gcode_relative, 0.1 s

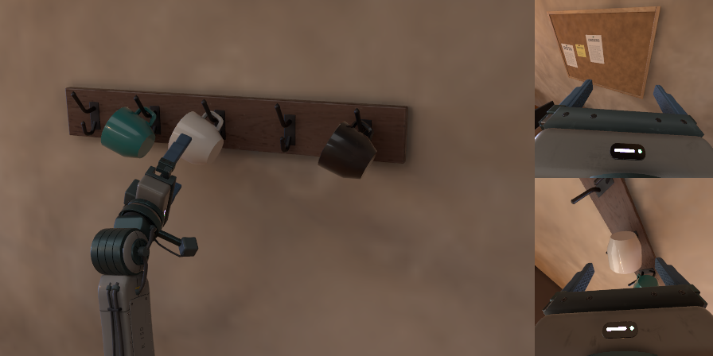R 677 -391 1605, 91 -1 41, 38 40 -83, 110. L 325 516 1611, 91 41 -7, 41 -91 -6, 110. Camera -342 -954 1917, 89 35 -28, 36 -93 -1

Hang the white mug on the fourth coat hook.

T1 G91 G1 X13.3 Y0.0 Z5.6
